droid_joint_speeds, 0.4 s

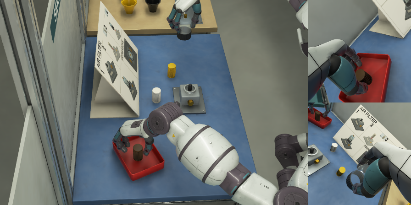R joints 150 61 -90 119 -89 71 -148, 673 -182 1064, 0 0 -100, 87 49 0, 46, tips 21 24 153, 30 90 154, 6 91 155. L joints 117 65 -71 103 74 -67 24, 805 347 909, -1 0 -100, -97 26 1, 54, tips 21 -20 154, 30 -93 155, 5 -94 154. Torso joints 269. Camera 645 1312 2126, 7 -70 -71, -99 -11 1

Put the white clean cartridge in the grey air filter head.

[0.00, 0.00, 0.00, -0.01, 0.00, 0.00, 0.00, 0.74, 0.000, 0.000, 0.000, 0.000, 0.000, 0.000, 0.000, 0.000, 0.000, 0.24, -0.16, 0.04, 0.05, 0.00, -0.32, 0.27, 0.48, 0.001, 0.011, 0.000, 0.000, -0.019, 0.000, 0.000, -0.015, 0.000, -0.001]
